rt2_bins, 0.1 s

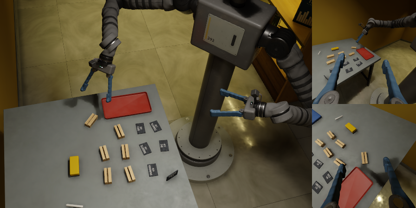R 575 -375 143, 60 8 -80, 13 -99 0, 124. L 393 145 290, 18 -94 -28, -98 -16 -11, 124. Camera 1320 379 1443, -53 -30 -79, -56 83 6

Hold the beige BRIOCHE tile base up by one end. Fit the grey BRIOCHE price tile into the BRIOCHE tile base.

0 128 128 128 128 128 128 0 131 123 126 129 134 128 0
